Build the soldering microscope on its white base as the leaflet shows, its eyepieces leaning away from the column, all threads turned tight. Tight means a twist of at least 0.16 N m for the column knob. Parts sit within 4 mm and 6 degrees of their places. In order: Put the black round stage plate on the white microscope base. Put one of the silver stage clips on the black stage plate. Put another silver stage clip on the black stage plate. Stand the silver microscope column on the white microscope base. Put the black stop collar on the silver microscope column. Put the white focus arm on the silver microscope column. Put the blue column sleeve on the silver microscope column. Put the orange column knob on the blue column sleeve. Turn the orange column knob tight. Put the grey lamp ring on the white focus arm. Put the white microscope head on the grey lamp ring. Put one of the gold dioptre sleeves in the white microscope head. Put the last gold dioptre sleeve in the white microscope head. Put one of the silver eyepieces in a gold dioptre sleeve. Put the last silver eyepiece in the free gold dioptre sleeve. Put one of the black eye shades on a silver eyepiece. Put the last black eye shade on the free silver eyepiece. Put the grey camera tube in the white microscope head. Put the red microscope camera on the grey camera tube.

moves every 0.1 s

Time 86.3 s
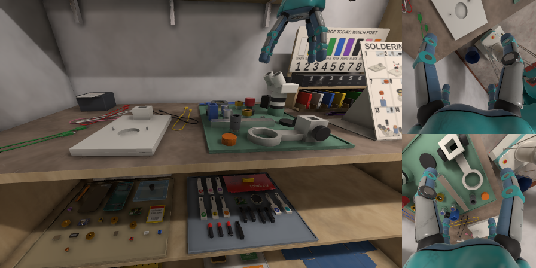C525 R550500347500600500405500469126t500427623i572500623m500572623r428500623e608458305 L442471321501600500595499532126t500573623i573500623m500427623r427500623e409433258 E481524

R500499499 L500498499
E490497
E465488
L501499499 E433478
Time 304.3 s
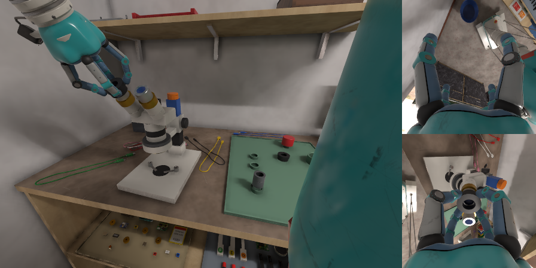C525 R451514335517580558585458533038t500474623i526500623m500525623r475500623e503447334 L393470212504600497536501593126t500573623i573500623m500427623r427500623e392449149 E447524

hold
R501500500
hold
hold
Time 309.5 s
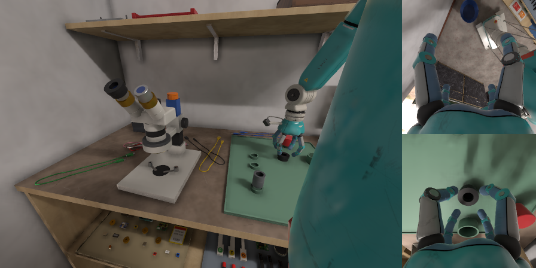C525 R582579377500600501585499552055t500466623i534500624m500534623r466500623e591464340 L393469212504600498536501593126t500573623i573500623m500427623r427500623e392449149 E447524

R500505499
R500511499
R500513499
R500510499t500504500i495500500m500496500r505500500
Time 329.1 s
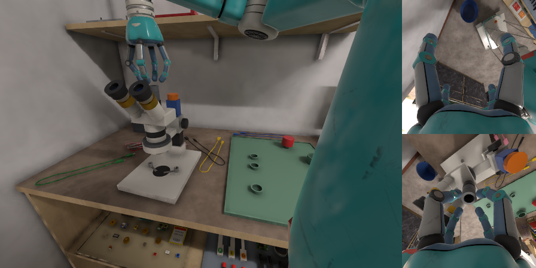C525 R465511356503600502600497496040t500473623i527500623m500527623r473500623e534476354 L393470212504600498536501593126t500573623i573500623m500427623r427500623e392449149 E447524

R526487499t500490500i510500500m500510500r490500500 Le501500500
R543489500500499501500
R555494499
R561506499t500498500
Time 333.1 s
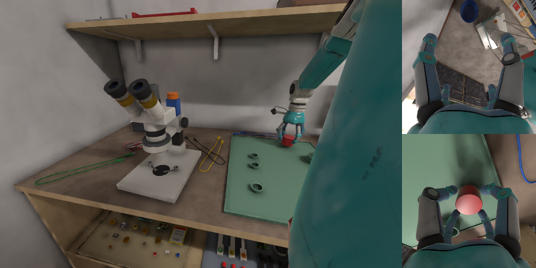C525 R599578401501600500600499502056t500465623i535500623m500535623r465500623e586480345 L393469212504600498536501593126t500573623i573500623m500427623r427500623e392448149 E447524

Rt500504500m500495500r505500500
Rt500504500i495500500m500495500r505500500
Rt500504500i495500500m500495500r505500500
Rt500504500i495500500m500494500r505500500
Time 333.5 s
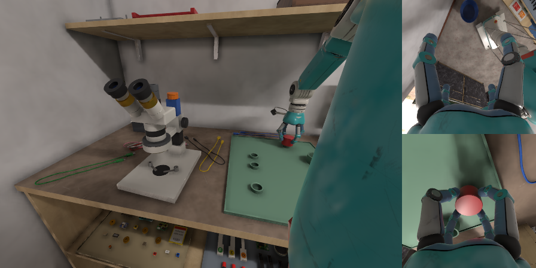C525 R599578402501600500600499502046t500470623i530500623m500529623r470500623e586481345 L393469212504600498536501593126t500573623i573500623m500427623r427500623e392448149 E447524

Rt500499500i498500500m500494500r505500500
Rt500503499i495500498m500495498r505500498
Rt500509497i488500496m500488495r512500496
Rt500514495i481500492m500481492r519500492
R500497500t500514495i480500492m500480492r520500492
R499486499
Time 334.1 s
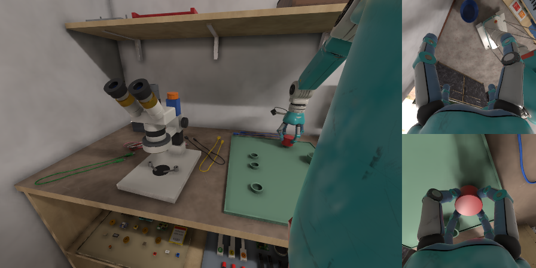C525 R599578402501600500600499502043t500471623i528500622m500527623r472500623e586480345 L393469212504600497536501593126t500573623i573500623m500427623r427500623e392448149 E447524

R497476498
R489473493m500481492
R478474486
R466471479
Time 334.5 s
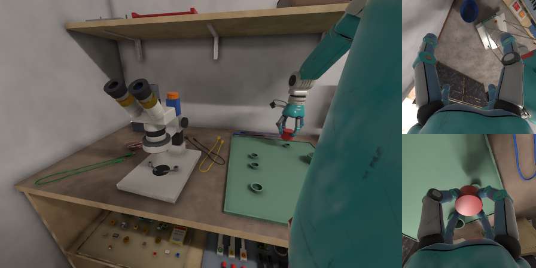C525 R594568398501600500600499502042t500471623i528500622m500527623r472500623e589469342 L393469212504600497536501593126t500573623i573500623m500427623r427500623e392448149 E447524

R457467473
R451465470500501500500
R450465470
R450465472
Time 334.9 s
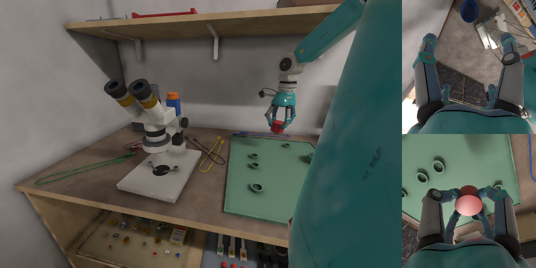C525 R573554387501600501600499501042t500471623i528500622m500527623r472500623e596457334 L393469212504600497536501593126t500573623i573500623m500427623r427500623e392448149 E447524

R450465473500501500500
R449465474e505496494
R448464476
R448464479
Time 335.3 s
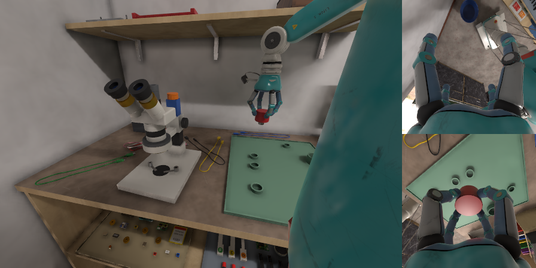C525 R554542377501600501600499500042t500471623i528500622m500527623r472500623e598454331 L393469212504600497536501593126t500573623i573500623m500427623r427500623e392448149 E447524

R448465481500501500500
R446464483
R445464484500501500500
R445467485
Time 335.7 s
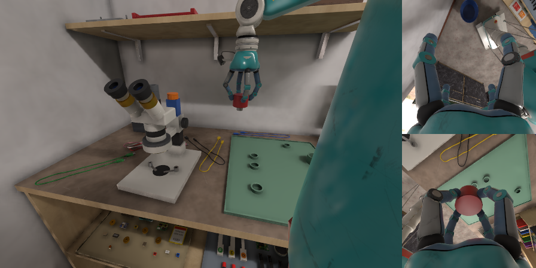C525 R527525369502600502600498499042t500471623i528500622m500527623r472500623e591456337 L393470212504600498536501593126t500573623i573500623m500427623r427500623e392448149 E447524

R443469486500501500500
R442471487
R440472487e449504523
R440474486500501500500i481499493r519499492e446502519
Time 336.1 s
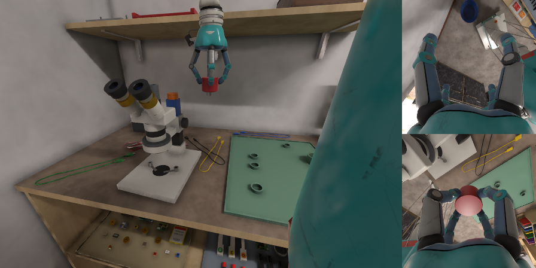C525 R502512363502600502600498498042t500471623i528500622m500527623r472500623e572459348 L393469212504600498536501593126t500573623i573500623m500427623r427500623e392448149 E447524

R440476486e443499514
R442479487501501501500i481499493r519499492
R446482489i481499493r519499492
R455485491i481499493r519499492
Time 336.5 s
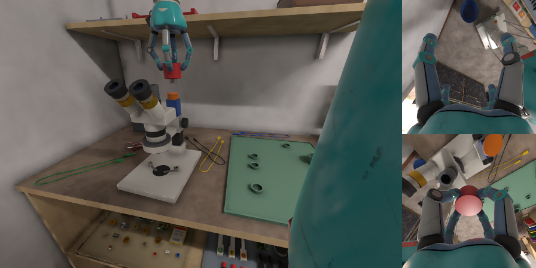C525 R476504358501600503600499496042t500471623i528500622m500527623r472500623e548458352 L393470212504600498536501593126t500573623i573500623m500427623r427500623e392448149 E447524

R466489492i481499493r519499492
R479496495i481498493r519498492
R489502497i481498493r519498492
R496503499i481498493r519498492
